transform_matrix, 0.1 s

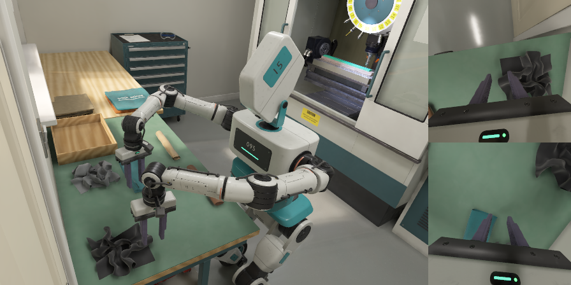R 524 -237 76, 2 1 -100, 98 17 2, 43. L 580 45 63, 3 -2 -100, 99 -10 3, 47. Base. Camera 850 662 837, -53 -67 -51, -81 58 8
right matrix: -0.175 0.984 0.019 0.524 0.985 0.175 0.010 -0.237 0.007 0.021 -1.000 0.076; gripper: 0.043
left matrix: 0.098 0.995 0.030 0.580 0.995 -0.097 -0.023 0.045 -0.020 0.032 -0.999 0.063; gripper: 0.047
base: 0.000 0.000 0.000

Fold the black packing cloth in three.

right matrix: -0.294 0.956 0.026 0.529 0.956 0.293 0.013 -0.223 0.005 0.029 -1.000 0.077
left matrix: 0.097 0.995 0.031 0.597 0.995 -0.097 -0.016 0.066 -0.013 0.032 -0.999 0.049
